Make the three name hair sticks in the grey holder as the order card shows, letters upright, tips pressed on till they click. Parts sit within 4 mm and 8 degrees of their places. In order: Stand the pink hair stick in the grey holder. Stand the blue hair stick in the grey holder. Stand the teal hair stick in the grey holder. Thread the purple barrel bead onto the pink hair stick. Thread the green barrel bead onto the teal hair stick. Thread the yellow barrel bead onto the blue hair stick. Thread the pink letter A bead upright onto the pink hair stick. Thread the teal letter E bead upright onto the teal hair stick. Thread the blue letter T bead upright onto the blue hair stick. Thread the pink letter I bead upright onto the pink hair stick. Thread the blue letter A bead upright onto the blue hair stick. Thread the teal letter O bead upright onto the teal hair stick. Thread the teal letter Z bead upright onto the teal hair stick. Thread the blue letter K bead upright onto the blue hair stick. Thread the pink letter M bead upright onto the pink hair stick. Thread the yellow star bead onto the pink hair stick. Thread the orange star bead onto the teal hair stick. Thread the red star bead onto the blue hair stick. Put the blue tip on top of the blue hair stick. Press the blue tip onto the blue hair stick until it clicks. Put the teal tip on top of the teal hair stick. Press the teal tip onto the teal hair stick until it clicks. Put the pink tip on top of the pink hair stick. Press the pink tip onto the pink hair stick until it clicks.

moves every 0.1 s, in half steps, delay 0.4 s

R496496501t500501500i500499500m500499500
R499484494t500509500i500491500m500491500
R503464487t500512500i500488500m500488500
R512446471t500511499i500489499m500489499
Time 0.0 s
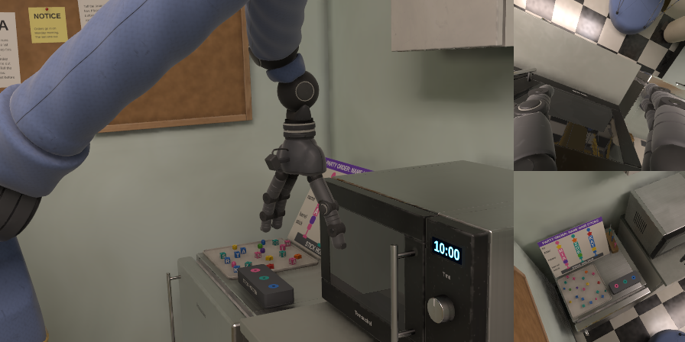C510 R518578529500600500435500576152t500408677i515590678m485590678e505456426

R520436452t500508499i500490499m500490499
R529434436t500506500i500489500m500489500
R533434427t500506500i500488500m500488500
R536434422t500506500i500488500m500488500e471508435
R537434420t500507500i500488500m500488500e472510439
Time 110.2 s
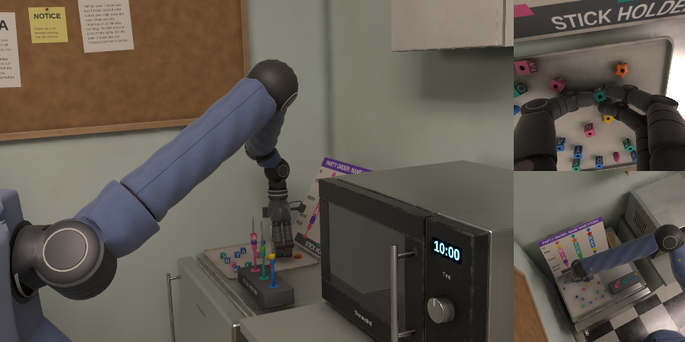C510 R511645691500600494517494402007t500482658i515516660m485509660e506512593

R498478498
R498478498
R498478498
R498478498
hold
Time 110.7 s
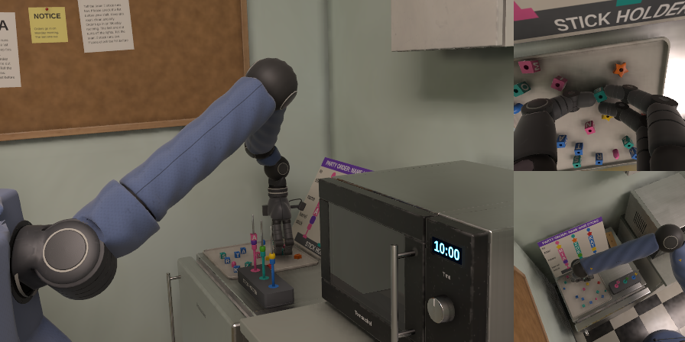C510 R511643691500600494517494402006t500483658i515516660m485509659e505511592

hold
hold
hold
R498470492500510500500
R496442482502522500500
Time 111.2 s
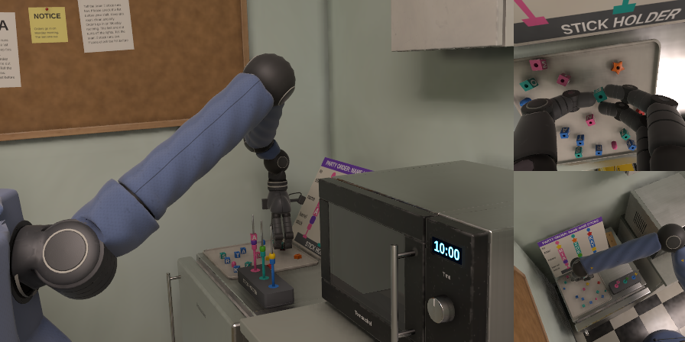C510 R511638691500600494517494402006t500483658i515516660m485509659e504509591

R490424465502538500500
R488420445502552500500e527490437
R484418430502566498500e536496422
R484422418500574500500
R483430416500578500500
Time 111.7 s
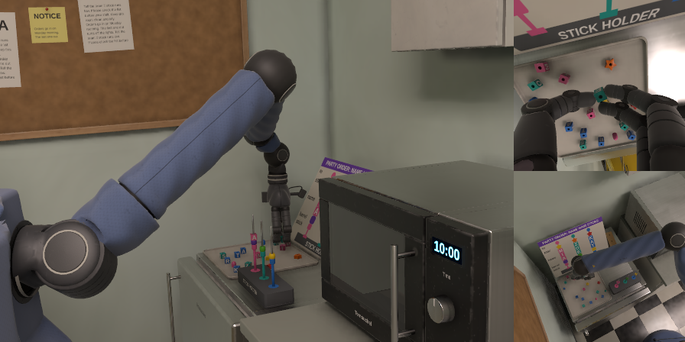C510 R510631689499600495506495400006t500483658i515516660m485509659e504507588

R481436416498578500500
R481438414498578500500
R481440414498578502500
R481446416498576502500
R484450418497572503500
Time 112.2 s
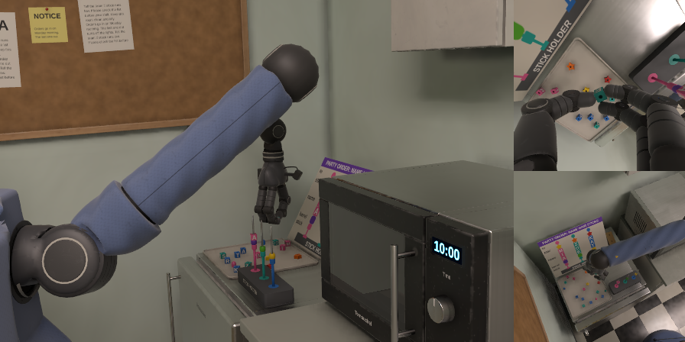C510 R507611669498600499444498417006t500483658i515516660m485509659e514505563

R484452418497566503500e504498427
R482452418497564503500e488478421
R479452417497558503500e478468419
R482460418497550503500e469462417
R486472429497542503500e463458424
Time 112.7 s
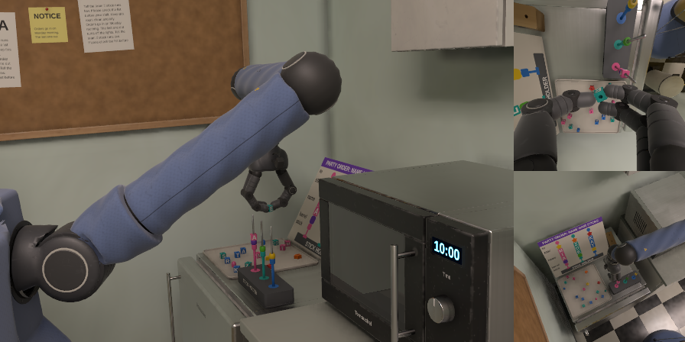C510 R503597647496600502404497473006t500483658i515516660m485509659e522510540

R489494449498528502500e465464446
R493512471498514502500e476476468
R497516486498506500500e485484487
R499510494e487486495
R498504498e487486497
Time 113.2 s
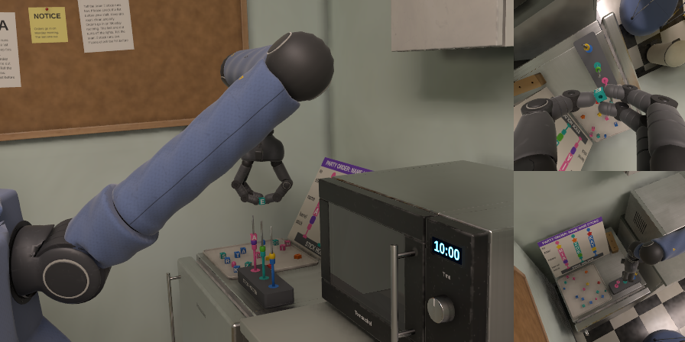C510 R498588627495600503402495519006t500483658i515516660m485509659e516501516

Re489488496
hold
R497498497
hold
hold
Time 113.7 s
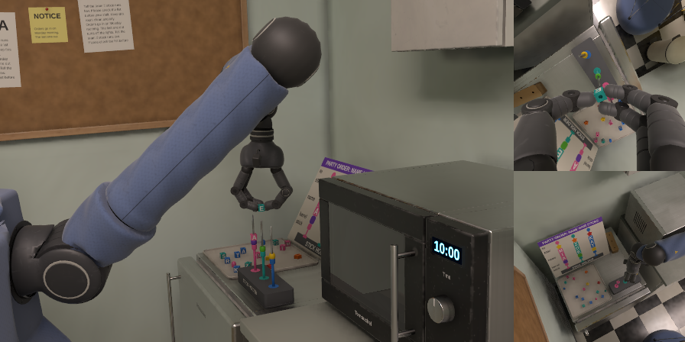C510 R498592624495600502403495524006t500483658i515516660m485509659e510495512

R497506497500492500500
R497514497500486500500
R498520498500490500500
R498520498
R497518497
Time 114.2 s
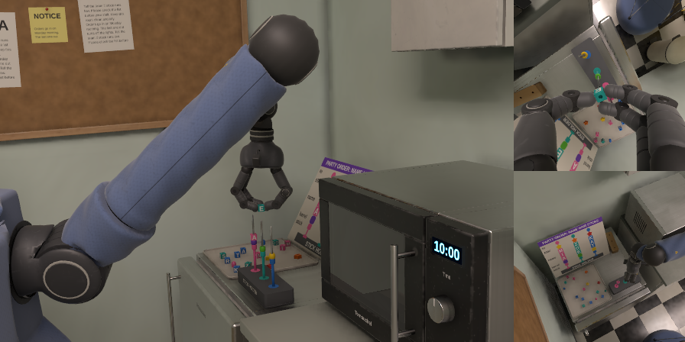C510 R498592624495600502403495523006t500483658i515516660m485509659e509494512

R497514497
hold
R498500498
hold
hold
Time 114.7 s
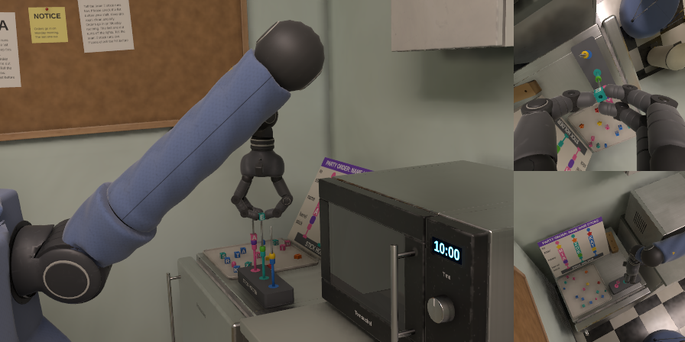C510 R498598624495600502402495517006t500483658i515516660m485509659e512497513

R498496498
R498504498
R498524498
R498544498
R498558498
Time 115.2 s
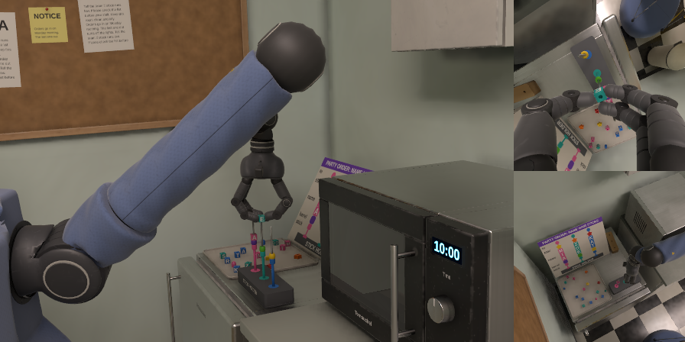C510 R498598624495600502402495517006t500483658i515516660m485509659e512497513

R497558497
R497544497e522526505
R498526498t500501500e513516501
R498510498t500501500i500499500
Rt500499500i500501500m500501500
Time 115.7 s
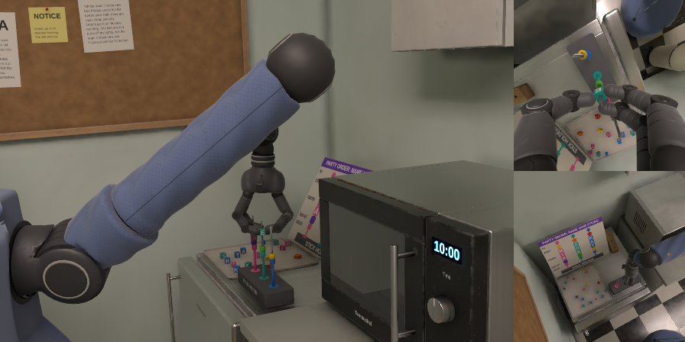C510 R498609624495600501402495517006t500483658i515516660m485509659e516502515

R498496498t500497500i500503500m500503500
Rt500496500i500504500m500505500
Rt500496500i500504500m500505500
Rt500498500i500501500m500507501
Rm500506501
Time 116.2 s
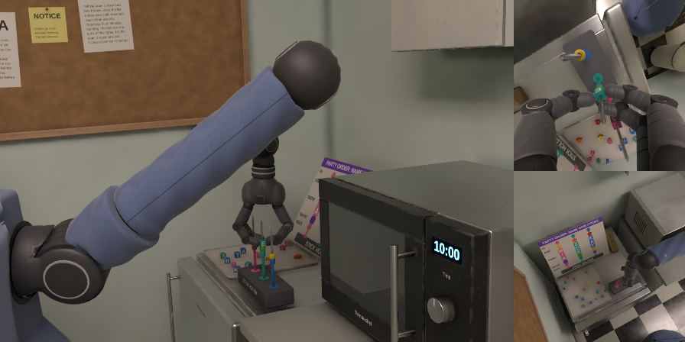C510 R498615624495600502402495517008t500483659i515517660m485510659e519505516

hold
hold
hold
hold
R498472498
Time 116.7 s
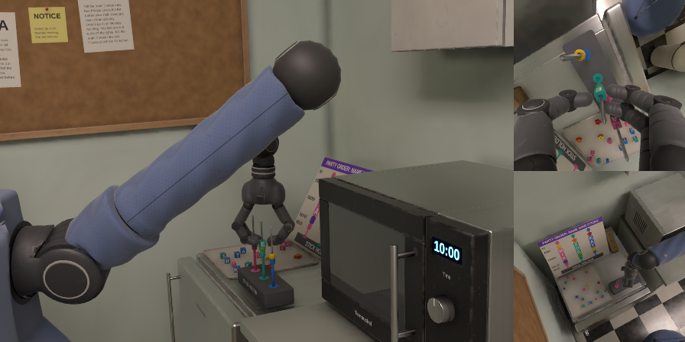C510 R498615624495600502402495517018t500479659i515520660m485518660e519505516

R498446498
R497422497
R497414503500496500500
R489426535502478500500
R480450568500458498500
R474478592499440496500e461450599
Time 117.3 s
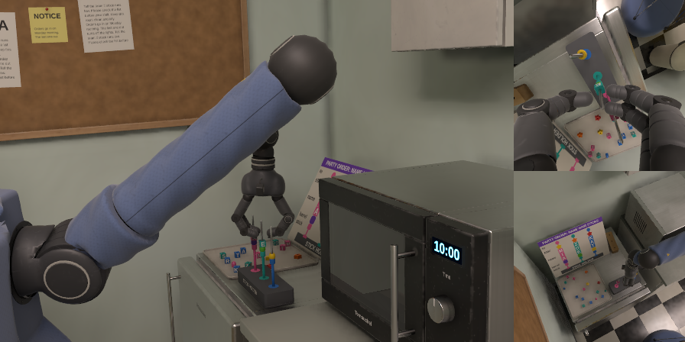C510 R498608624495600502402495517018t500479659i515520660m485519660e517503515

R471496601501430496500e468464606
R472508594503426497500e496498601
R474512586503426497500e503512594
R477518581502426498500e507520593
R477520579502426498500e493512590
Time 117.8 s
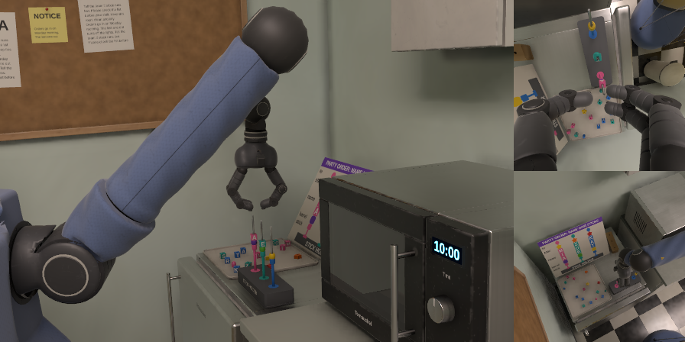C510 R495594637496600501401496488018t500479659i515520660m485519660e506490526

R478524577502426498500e497518587
R478526575502426498500e500524584
R479532572502426498500e505534585
R479538570502426498500e496530583
R481546570500426500500e496536583
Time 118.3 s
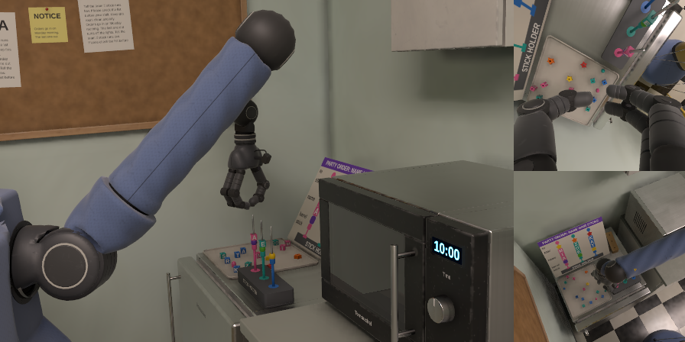C510 R488599663499600498437498423018t500479659i515520660m485519660e502489553

R478550566500426500500e490534584
R481562562500428498500e498544580
R484572555500430498500e507558578
R488576540498440500500e516562564
R491572525500452500500e512546546
